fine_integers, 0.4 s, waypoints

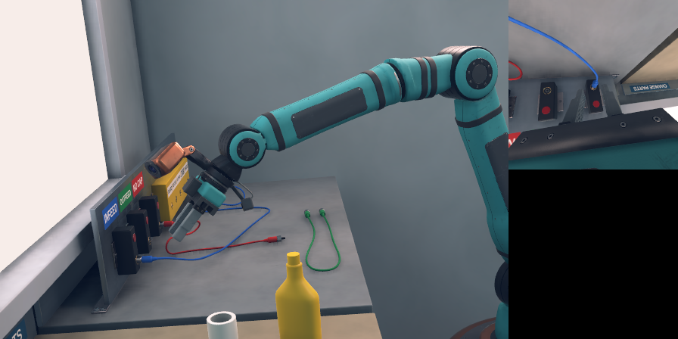R 757 544 106, 56 42 -71, -61 79 -1, 32. Camera 123 1679 507, 36 -91 -22, -93 -35 -10
75714,54365,10593,-7704,22604,3068,3152

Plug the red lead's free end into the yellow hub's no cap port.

73121,48609,10011,-13768,20372,5456,3152
